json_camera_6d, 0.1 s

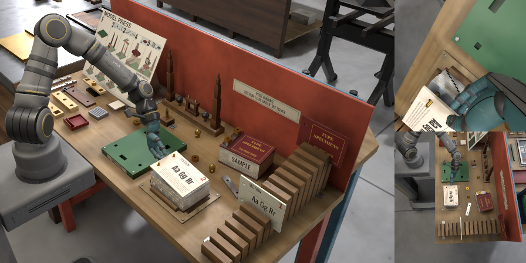R -103 74 1221, 55 62 -57, -15 74 66, 11, tips 12 28 104, 18 49 105, 4 54 106. Base. Camera 1765, 3 -80 -60
{"arm": {"position": [-0.103, 0.074, 1.221], "rotation": [-0.825, 0.278, -0.492, -0.145, 0.738, 0.659], "gripper": 0.011, "thumb": [0.012, 0.028, 0.104], "index": [0.018, 0.049, 0.105], "middle": [0.004, 0.054, 0.106]}, "base": [0.000, 0.000, 0.000]}

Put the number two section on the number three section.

{"arm": {"position": [-0.109, 0.052, 1.213], "rotation": [-0.835, 0.350, -0.425, -0.077, 0.691, 0.719], "gripper": 0.008, "thumb": [0.012, 0.029, 0.104], "index": [0.018, 0.048, 0.105], "middle": [0.004, 0.050, 0.105]}, "base": [0.000, 0.000, 0.000]}
